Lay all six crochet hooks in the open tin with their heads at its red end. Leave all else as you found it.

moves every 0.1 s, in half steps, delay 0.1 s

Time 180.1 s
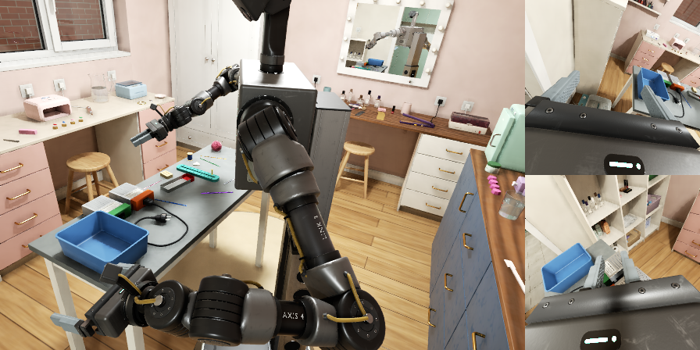C527 R385637552423542452449504586029e477580628 L431625356413531537537491593110e550620344

R526604527508538485500
R531602518508540485500
R536596508508540485500
R543594500505540485500
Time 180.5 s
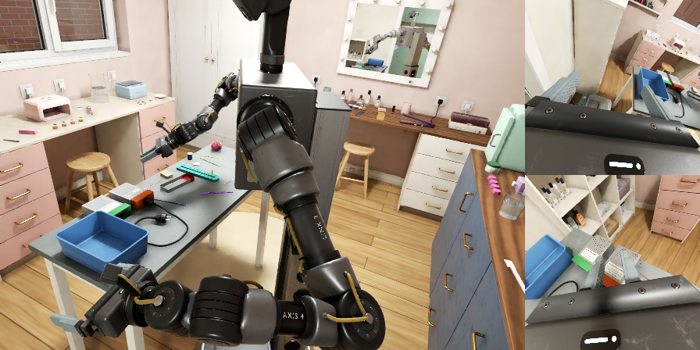C527 R391658558418552476473502596029e475589625 L431625356413531537537491593110e550620344

R550590494504538483500
R560588490504538483500e492592451
R573582487503538485500
R583580486501536486500
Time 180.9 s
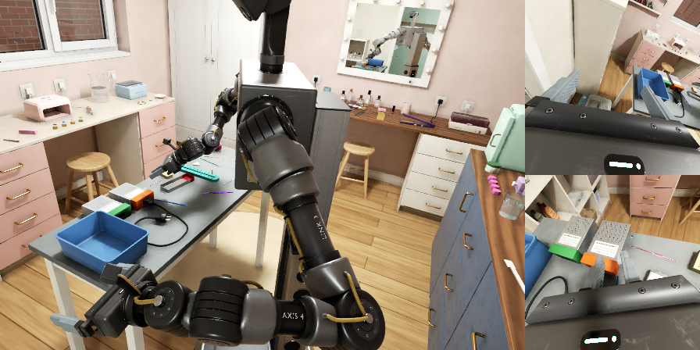C527 R403677557422562501502501600029e474609616 L431625356413531537537491593110e550620344

R584568491500530487500
R577556494501524489500
R557538496500518494500
R536526496500512497500e536546469
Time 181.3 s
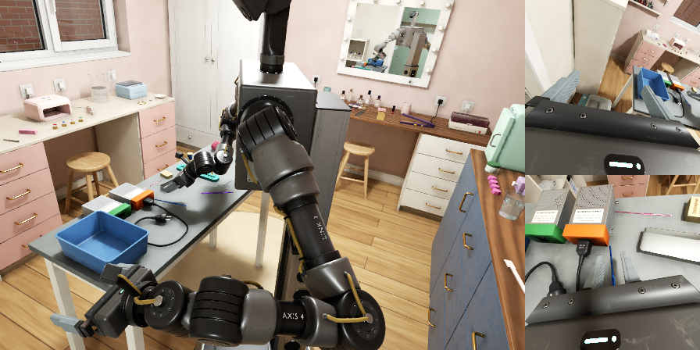C527 R417688555428568512517500599029e479622608 L431625356413531537537491593110e550620344

R517514498e533528483
R508506501e526516491
hold
hold
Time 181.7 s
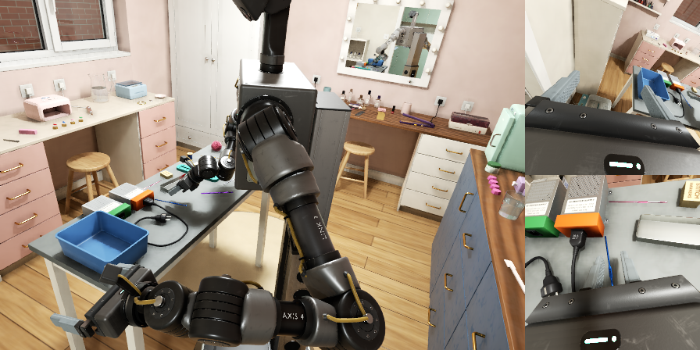C527 R421690555428568515521500598029e485629604 L431625356413531537537491593110e550620344

hold
hold
R493512498
R486524499
R483534499
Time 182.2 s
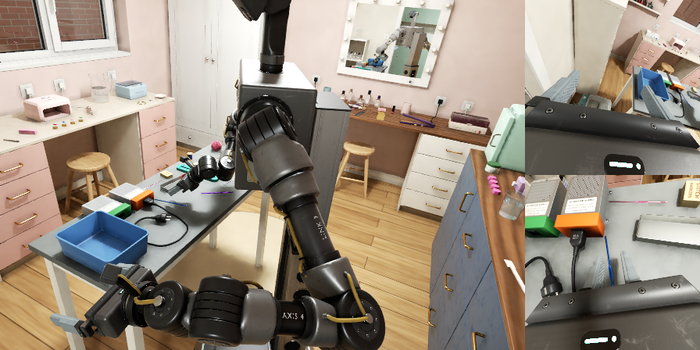C527 R420691555428568515521500598029e485629603 L431625356413531537537491593110e550620344

R485538497
R490536498
R494530500
R497520500
